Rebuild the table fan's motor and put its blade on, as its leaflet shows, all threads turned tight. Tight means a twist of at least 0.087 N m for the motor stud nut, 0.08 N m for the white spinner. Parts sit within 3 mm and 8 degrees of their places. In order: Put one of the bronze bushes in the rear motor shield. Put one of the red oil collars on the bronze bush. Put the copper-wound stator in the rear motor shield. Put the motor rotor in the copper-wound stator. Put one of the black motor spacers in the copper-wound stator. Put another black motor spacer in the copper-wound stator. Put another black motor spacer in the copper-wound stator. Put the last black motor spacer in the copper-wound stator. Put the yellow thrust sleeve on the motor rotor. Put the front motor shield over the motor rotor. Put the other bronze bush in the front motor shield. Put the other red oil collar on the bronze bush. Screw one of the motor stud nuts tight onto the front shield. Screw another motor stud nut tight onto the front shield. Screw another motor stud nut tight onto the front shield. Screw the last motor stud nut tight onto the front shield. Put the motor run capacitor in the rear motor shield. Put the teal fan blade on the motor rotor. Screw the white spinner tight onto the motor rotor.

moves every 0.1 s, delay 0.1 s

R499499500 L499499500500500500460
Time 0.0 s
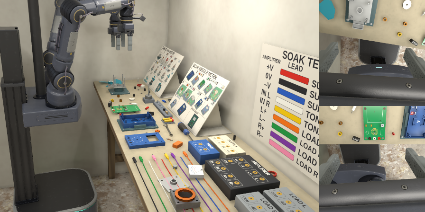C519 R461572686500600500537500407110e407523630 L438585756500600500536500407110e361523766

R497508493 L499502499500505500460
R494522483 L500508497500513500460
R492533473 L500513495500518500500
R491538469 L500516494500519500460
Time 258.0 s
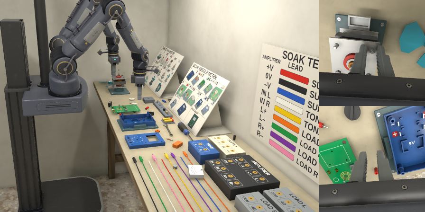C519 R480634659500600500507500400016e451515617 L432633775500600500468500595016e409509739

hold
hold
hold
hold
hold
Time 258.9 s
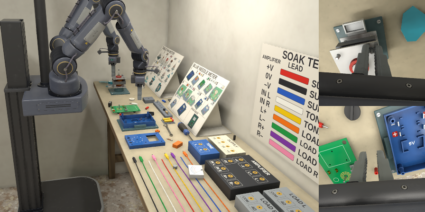C519 R480634659500600500507500400016e451515617 L432633775500600501512499599009e407508742

L499499499500556500500
L499499499500555500500
L499499499500555500500
L499499500500556500500e487502518
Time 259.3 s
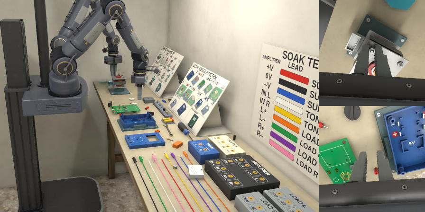C519 R480634659500600500507500400016e451515617 L432633775500600501582499557009e401508748

L499499500500554500500
L499499500500554500500
L500499500500554501500
L500499500500556501500
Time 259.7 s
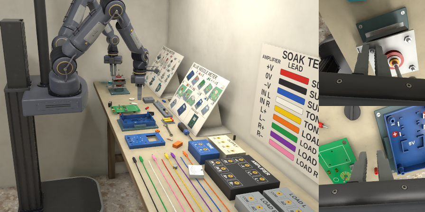C519 R480634659500600500507500400016e451515617 L432633775500600500597500477009e395508755

L500499500500556500500
L500499500500556499500
L500499500500556500500
L500499500500556500500
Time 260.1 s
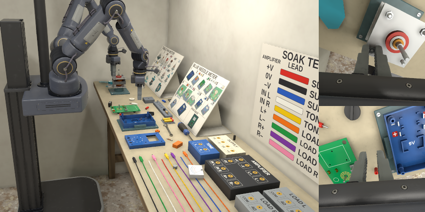C519 R480634659500600500507500400016e451515617 L432633775500600500548500412009e391509760

L500499499500554500500
L500499499500556500500
L500499499500555500500
L500499499500555500500
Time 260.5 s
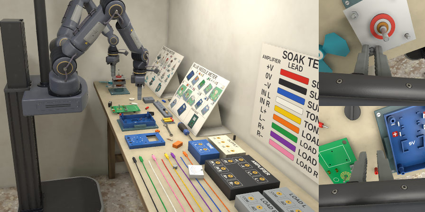C519 R480634659500600500507500400016e451515617 L432633775500600501468500405009e388511764

L500499499499556500500
L500499499499555500500
L500499499500555499500
L500499499500556499500
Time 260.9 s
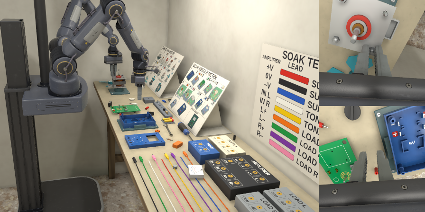C519 R480634659500600500507500400016e451515617 L432633775500600500408500461009e385513768

L500499499500555500500
L500499499500555500500
L500499499500555500500
L499499499500555500500
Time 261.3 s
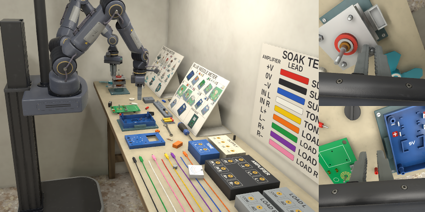C519 R480634659500600500507500400016e451515617 L432633775500600501410500543009e381515771

L499499499500555500500e491509511
L499499499500551500510
L499499499500532500507
L499499499500512500500
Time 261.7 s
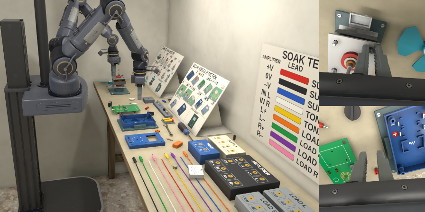C519 R480634659500600500507500400016e451516617 L432633775500600501464500593009e378518775

hold
hold
hold
L499499499500476500500
L499499499500453500500
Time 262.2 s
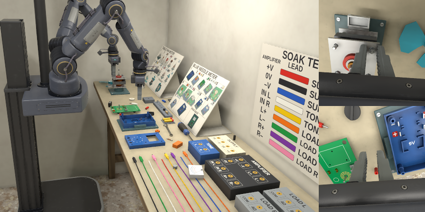C519 R480634659500600500507500400016e451516617 L432633775500600500465500594016e377518776

L500499499500445500500
L500499499500445500500
L499499500500445500500
L499499500500445500500
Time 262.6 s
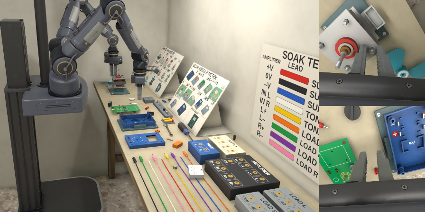C519 R480634659500600500507500400016e451516617 L432633775500600500408500538016e380516772

L499499499500443500500
L499499499501444500500
L499499499501446500500
L500499499500446499500
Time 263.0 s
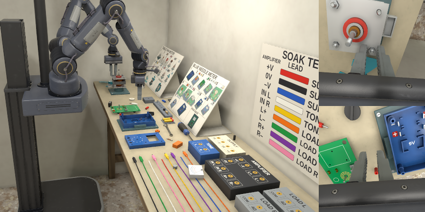C519 R480634659500600500507500400016e451516617 L432633775500600501410500457016e384513769

L499499499500444499500
L499499499500445500500
L499499499500445500500
L499500499500444500500
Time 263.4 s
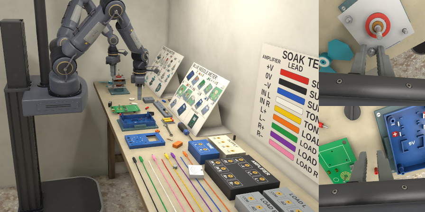C519 R480634659500600500507500400016e451516617 L432633775500600500473500404016e387511765

L499500499500445500500
L500499499500445500500
L500499500500444500500
L499499500500444500500
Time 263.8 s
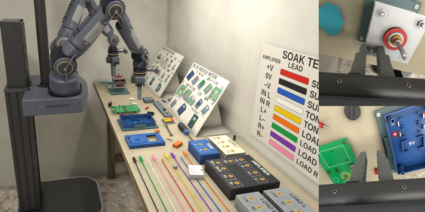C519 R480634659500600500507500400016e451516617 L432633775500600500552500415016e391510760

L499499499500444500500
L499499499500444500500
L499500499500444500500e509498491
L499500499501444499500
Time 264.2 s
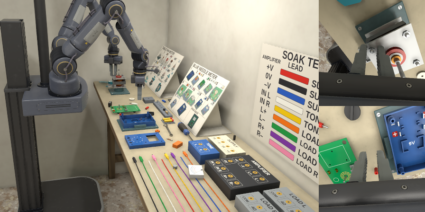C519 R480634659500600500507500400016e451516617 L432633775500600500598500482016e395508755

L499499499501444500500
L500499499500444500500
L500499500500446499500
L499499500500445499500
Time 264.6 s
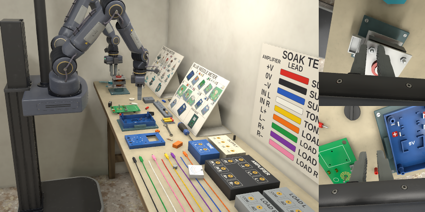C519 R480634659500600500507500400016e451515617 L432633775500600500579500561016e400508750

L499500499500444500500
L499500499500445500500
L499499500500445500500
L499499500500449500500
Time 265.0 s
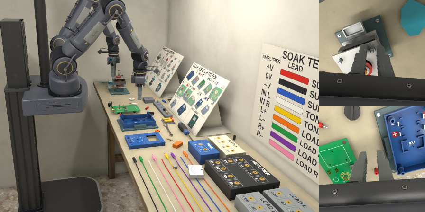C519 R480634659500600500507500400016e451515617 L432633775500600500507500600016e405508744

L499499499500468500500e508502492
L499499499
hold
L499500500500500500484
